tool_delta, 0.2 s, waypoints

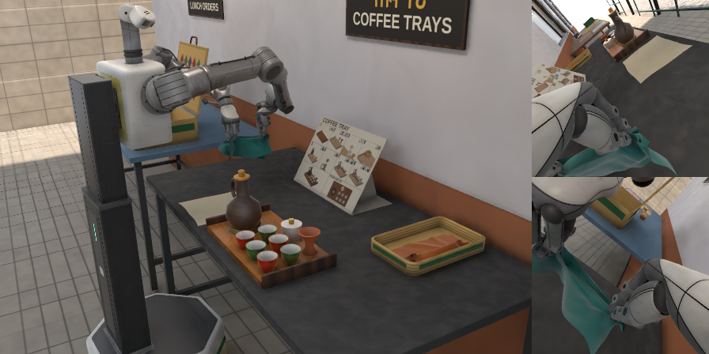R -38 674 2315, 1 100 0, -47 1 88, 0, tips 18 45 135, 26 52 135, 8 55 136, -11 47 60. L -189 675 2261, 0 100 0, -42 0 91, 0, tips 17 -41 135, 25 -54 135, 4 -51 134, -11 -47 60. Base. Camera 828, -1 36 93, 100 4 0

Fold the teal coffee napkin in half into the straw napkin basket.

R500500500t502519493i497491496m498489494r500499500 L500500500500500500501t503474490i497510496m501508495r500500500 B500500500
